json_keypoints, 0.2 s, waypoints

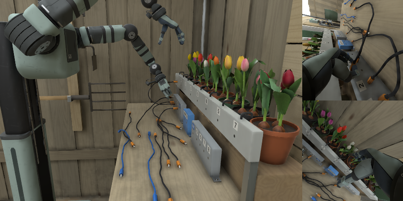R 550 82 1209, 0 0 -100, 100 0 0, 81, tips 13 -10 103, 18 89 104, 3 90 105, -11 90 102. L 574 270 896, 47 0 -88, 0 100 0, 2, tips 15 -29 90, 15 -48 92, 5 -38 52, -9 -37 46. Base. Camera 405 -891 1198, 5 96 -26, 100 -6 -1
{"right": {"points": [549.8, 82.0, 1329.5, 499.3, 81.7, 1209.5, 599.9, 81.7, 1209.4], "thumb": [12.5, -10.3, 103.3], "index": [17.8, 89.0, 104.3], "middle": [3.3, 89.6, 105.3], "ring": [-10.6, 89.9, 102.2]}, "left": {"points": [516.8, 270.0, 1001.6, 573.6, 280.8, 895.9, 573.5, 259.0, 895.8], "thumb": [14.5, -28.8, 89.8], "index": [15.5, -48.1, 91.6], "middle": [5.3, -38.3, 52.1], "ring": [-8.6, -36.8, 46.2]}, "base": [0.0, 0.0, 0.000]}

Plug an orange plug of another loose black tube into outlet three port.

{"right": {"points": [549.8, 81.9, 1329.3, 499.3, 81.5, 1209.4, 599.9, 81.5, 1209.2]}, "left": {"points": [517.0, 269.6, 1001.4, 574.1, 279.4, 895.9, 574.0, 259.4, 895.8], "thumb": [15.8, -39.7, 84.8], "index": [18.3, -35.1, 83.6], "middle": [5.4, -38.4, 52.1], "ring": [-8.6, -36.9, 46.3]}}
